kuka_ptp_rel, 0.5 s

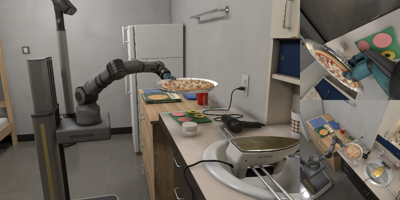R joints 48 55 84 95 -119 112 -71, 520 -157 269, 24 -93 27, 8 -26 -96, 13, tips 13 26 104, 19 51 106, 3 52 105. Torso joints 477. Base. Camera 169 -1399 493, 17 96 -24, 98 -18 -3

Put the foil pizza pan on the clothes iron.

GRIP(0.6)
SET_base({forward 58.5, left -143.2, turn_left -1.11})
